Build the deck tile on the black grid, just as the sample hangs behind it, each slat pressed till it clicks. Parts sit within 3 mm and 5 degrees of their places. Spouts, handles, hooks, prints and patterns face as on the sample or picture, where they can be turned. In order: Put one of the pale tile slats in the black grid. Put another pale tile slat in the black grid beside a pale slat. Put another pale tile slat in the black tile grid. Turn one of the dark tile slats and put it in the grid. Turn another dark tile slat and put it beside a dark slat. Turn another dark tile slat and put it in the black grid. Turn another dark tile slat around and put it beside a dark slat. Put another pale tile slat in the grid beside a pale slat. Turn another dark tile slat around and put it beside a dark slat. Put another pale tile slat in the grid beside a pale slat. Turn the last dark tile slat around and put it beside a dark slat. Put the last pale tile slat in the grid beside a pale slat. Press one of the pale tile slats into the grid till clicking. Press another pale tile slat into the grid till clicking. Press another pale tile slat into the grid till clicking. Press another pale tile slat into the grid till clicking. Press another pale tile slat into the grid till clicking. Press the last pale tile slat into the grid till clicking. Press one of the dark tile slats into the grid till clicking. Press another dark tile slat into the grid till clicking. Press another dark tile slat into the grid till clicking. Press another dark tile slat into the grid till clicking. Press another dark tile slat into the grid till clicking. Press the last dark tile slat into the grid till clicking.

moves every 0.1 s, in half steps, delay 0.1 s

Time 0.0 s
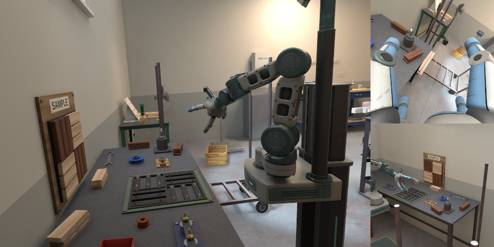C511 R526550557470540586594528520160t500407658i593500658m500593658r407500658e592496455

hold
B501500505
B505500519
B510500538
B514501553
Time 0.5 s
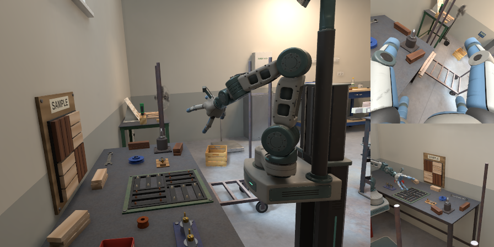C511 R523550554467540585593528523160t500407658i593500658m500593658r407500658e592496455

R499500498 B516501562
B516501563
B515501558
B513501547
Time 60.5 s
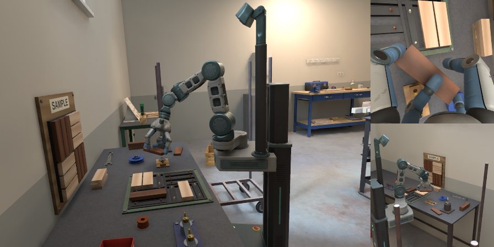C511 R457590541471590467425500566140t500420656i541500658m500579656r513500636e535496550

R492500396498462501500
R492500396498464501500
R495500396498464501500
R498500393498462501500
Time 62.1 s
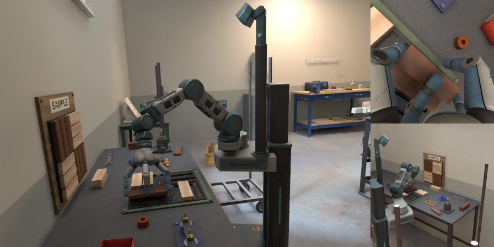C511 R459606460508589456401500484140t500420656i541500658m500579656r513500636e506517524

R500500500
hold
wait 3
R500498503
hold
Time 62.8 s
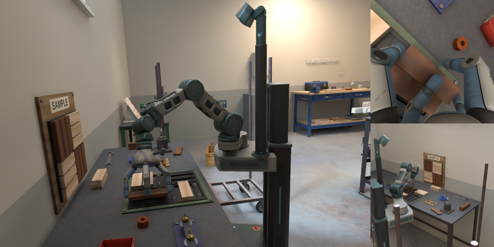C511 R459606459507589455401500484140t500420656i541500658m500579656r513500636e506517523

hold
hold
R499510498
R499520498
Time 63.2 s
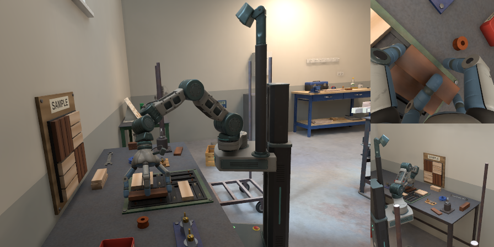C511 R459606459507589455401500484140t500420656i541500658m500579656r513500636e506517523

R497524500502500499500
R500520500
R500516500
R500514500
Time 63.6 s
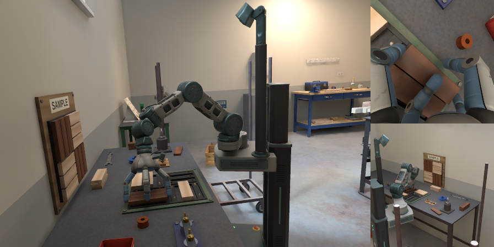C511 R459611459508589456401501484140t500420656i541500658m500579656r513500636e505519523

R500508500
hold
hold
hold
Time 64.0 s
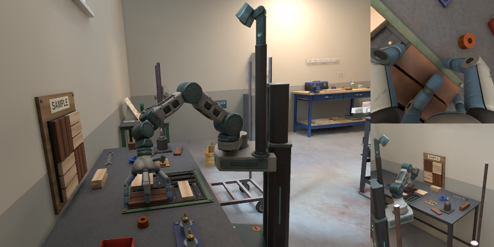C511 R459613459507589456401500484140t500420656i541500658m500579656r513500636e504520522

Rt500487500m500505501
Rt500489500m500503501
Rt500487499m500502502
Rm500505500
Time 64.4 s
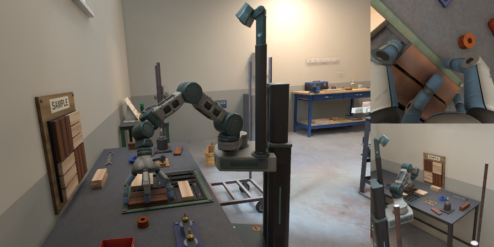C511 R459613459507589456401500484152t500411657i541500658m500582657r513500636e504520522

Rt500494498m500504500
Rt500495497
Rt500496496
Rt500497495
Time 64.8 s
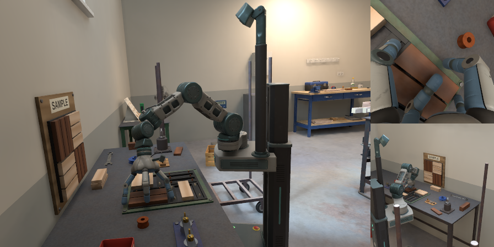C511 R459613459507589456401500485157t500410657i541500658m500586657r513500636e504520522

hold
Rt500499498
Rt500500502
Rt500502505
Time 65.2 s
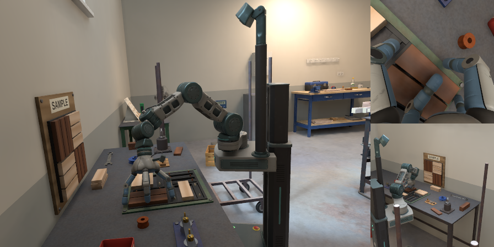C511 R459613459507589456401500484158t500409653i541500658m500586657r513500636e504520522

R500498500t500506507
R500484506
R498464513t500501503
R493442535498504501500t500498499
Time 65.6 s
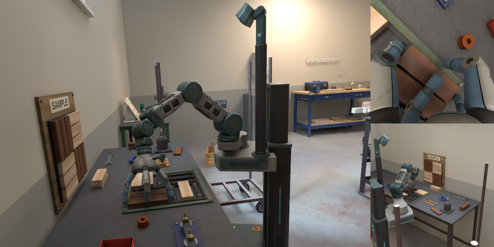C511 R459610460508589456401501484153t500414660i541500658m500586657r513500636e504519523

R489428554500506500500t500498497
R486420570500514500500m500501500
R488420579502524499500t500500498
R488426587502532499500
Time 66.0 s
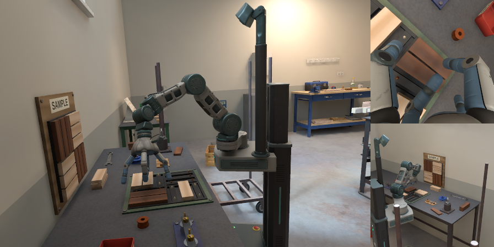C511 R457595472504589455400500492155t500412658i541500658m500587657r513500636e509511530

R489434594502536499500
R491448603502536499500e557470538
R493462606502536499500
R496476609503538500500
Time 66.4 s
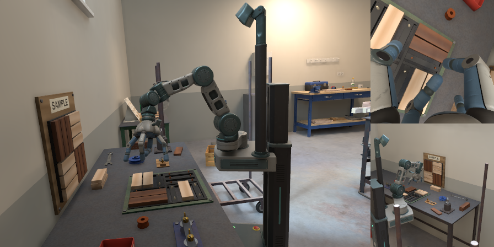C511 R455582492492589456402500518156t500413657i541500658m500587657r513500636e520502540

R496488615503538500500
R501494615502538499500
R503498614502538499500
R504500615502538499500
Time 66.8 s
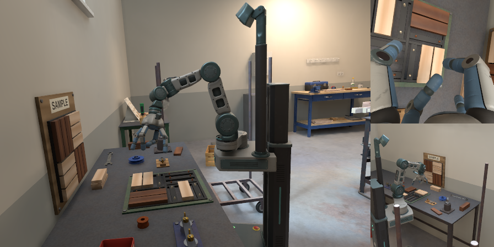C511 R454580516480590460411500545156t500413657i541500658m500587657r513500636e531498546

R508500614503536497500
R511500614503538497500
R516500613502538499500
R518500613502538499500
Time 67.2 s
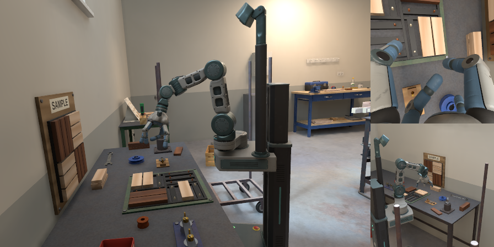C511 R456580541471590468426500568156t500413657i541500658m500587657r513500636e538496548

R520500612502538499500
R524502611503538497500
R529500610503538497500
R530500609502538499500
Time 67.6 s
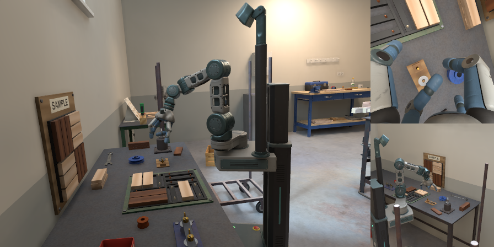C511 R461580565464591478448500585156t500413657i541500658m500587657r513500636e542495549

R530500609502536499500
R534506608502536499500
R539514606500538497500e489500515
R541530600500538497500
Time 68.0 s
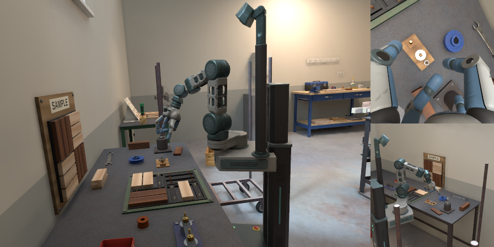C511 R468581588459591488473500596156t500413657i541500658m500587657r513500636e540495549

R540544592502538499500
R536560588502536499500
R536570582502532499500
R534576574502524499500
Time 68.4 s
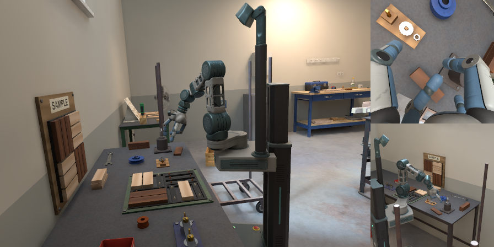C511 R476591608459591499499501600156t500413657i541500658m500587657r513500636e536495555

R531576563502514499500
R525562547502506499500
R517542533
R507522515
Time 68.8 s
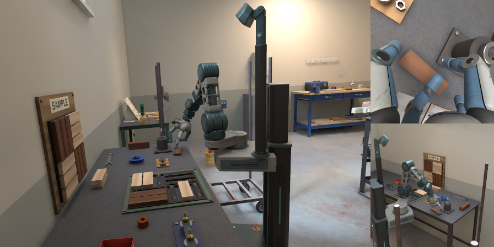C511 R482605620459591503508500600156t500413657i541500658m500587657r513500636e531497570

hold
hold
hold
hold
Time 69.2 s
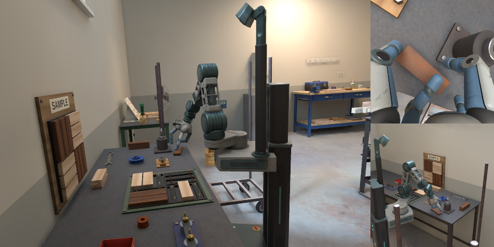C511 R483607621459591504508500600156t500413657i541500658m500587657r513500636e530498573

R500518494
R502534490
R502540493
R500534497
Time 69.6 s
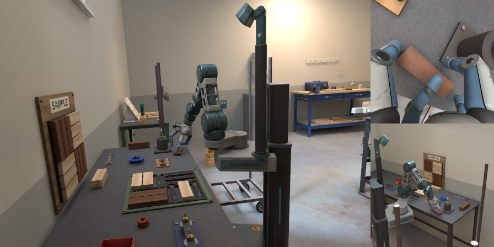C511 R483612620459591503508500600156t500413657i541500658m500587657r513500636e529498575

R500520500
hold
hold
hold
hold
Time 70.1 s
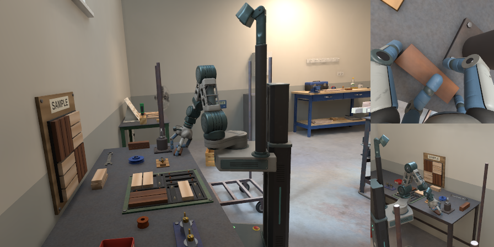C511 R483615620459591504508500600156t500413657i541500658m500587657r513500636e528500578

Rt500508500m500494500
hold
Rm500493500
Rt500503500
Rm500496500
Rt500503500m500494500
Rm500492501
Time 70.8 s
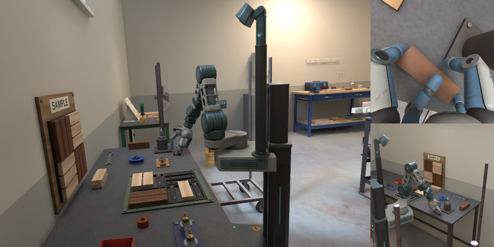C511 R483615620459591504508500600141t500420657i541500658m500581657r513500636e528500578

Rt500504501m500491501
Rm500491502
Rt500506502m500490502
hold
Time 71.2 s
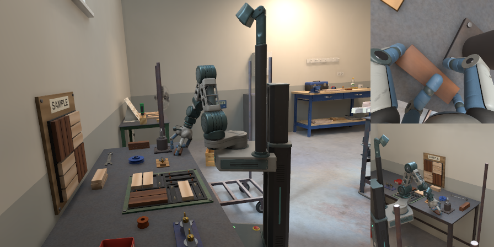C511 R483615620459591504508500600140t500420657i541500658m500579657r513500636e528500578

hold
R499484493
R497466481
R493450458500492500500
R490444443500484500500
